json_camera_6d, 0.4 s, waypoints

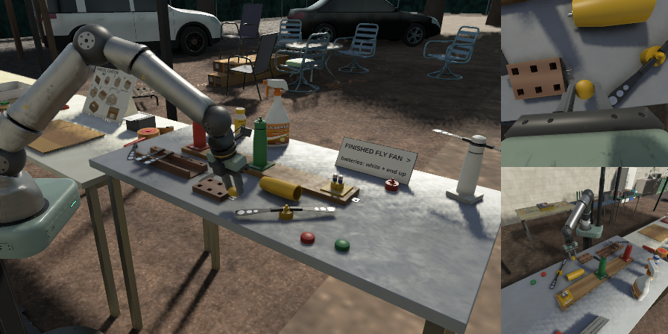R -46 61 1099, 18 79 59, 76 27 -60, 34. Base. Camera 566, 0 -91 -41
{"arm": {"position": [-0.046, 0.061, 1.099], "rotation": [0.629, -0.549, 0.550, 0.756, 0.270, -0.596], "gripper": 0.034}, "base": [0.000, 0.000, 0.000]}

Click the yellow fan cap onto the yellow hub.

{"arm": {"position": [0.060, 0.066, 1.054], "rotation": [0.666, -0.540, 0.515, 0.721, 0.287, -0.630], "gripper": 0.026}, "base": [0.000, 0.000, 0.000]}
